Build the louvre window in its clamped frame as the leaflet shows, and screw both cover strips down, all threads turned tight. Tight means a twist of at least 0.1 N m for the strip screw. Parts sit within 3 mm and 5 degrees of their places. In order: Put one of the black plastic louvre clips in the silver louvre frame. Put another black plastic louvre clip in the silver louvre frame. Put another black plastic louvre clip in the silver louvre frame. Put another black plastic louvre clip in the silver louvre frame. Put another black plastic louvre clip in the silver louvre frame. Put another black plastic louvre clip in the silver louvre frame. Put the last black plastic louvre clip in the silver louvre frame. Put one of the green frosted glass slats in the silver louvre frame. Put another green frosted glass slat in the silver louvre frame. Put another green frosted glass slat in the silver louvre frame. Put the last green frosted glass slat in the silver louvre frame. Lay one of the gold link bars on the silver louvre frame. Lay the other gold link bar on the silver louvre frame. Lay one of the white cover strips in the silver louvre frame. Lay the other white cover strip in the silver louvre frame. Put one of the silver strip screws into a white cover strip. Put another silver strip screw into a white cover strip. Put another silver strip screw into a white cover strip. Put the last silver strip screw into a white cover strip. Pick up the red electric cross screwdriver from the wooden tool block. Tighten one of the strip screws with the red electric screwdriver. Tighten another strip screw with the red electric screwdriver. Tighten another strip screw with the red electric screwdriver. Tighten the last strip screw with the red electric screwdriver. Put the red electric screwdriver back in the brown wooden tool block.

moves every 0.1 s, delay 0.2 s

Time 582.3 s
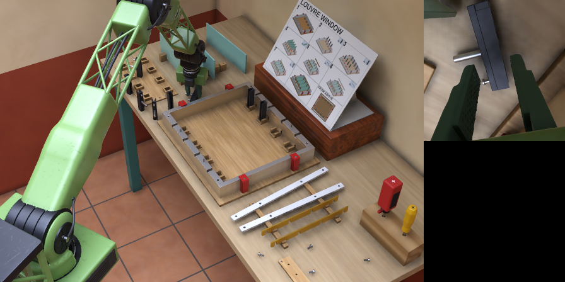C544 R477882704504599515597500474034e446731627

hold
hold
hold
R500501500500500500466
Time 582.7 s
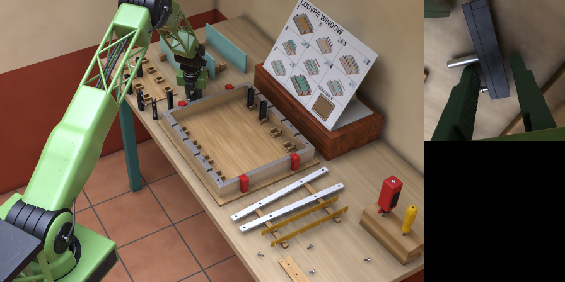C544 R477885704504599515597500474034e447732628

R500500500
hold
hold
hold
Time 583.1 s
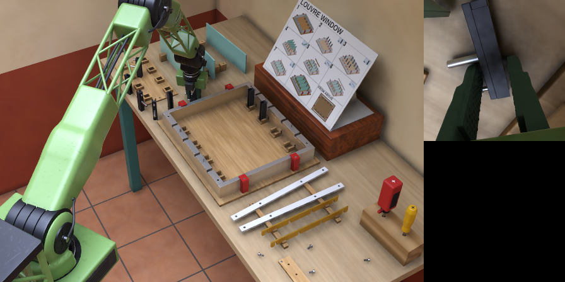C544 R477885704504599515597500474020e447732628

hold
R500484500
R500466500
R500449499
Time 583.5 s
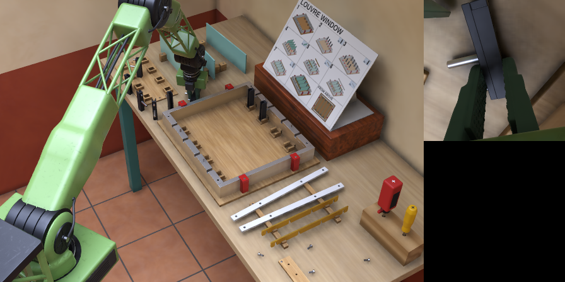C544 R477883704504599515597500474019e446730627

R502446495498499500500
R509456475491496500500
R516472452483493500500
R523488438478491499500
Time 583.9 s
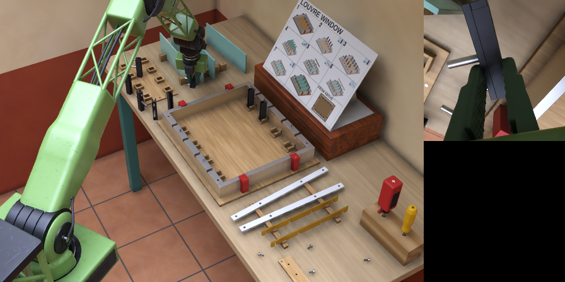C544 R478861699504599510597498477019e445715619

R527496432475490499500
R529499430473491499500
R530499429473492499500
R530498430472492499500
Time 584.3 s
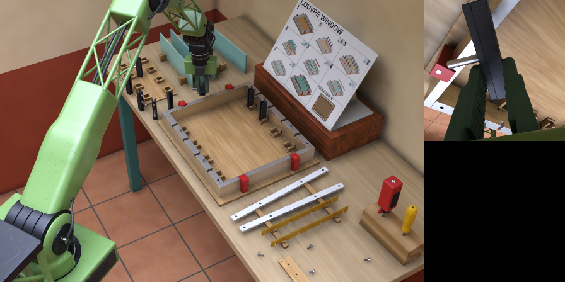C544 R489858671506597477599492492019e451712614

R532497431471492499500
R534497432470493499500
R535495432469493499500
R538494434467493498500
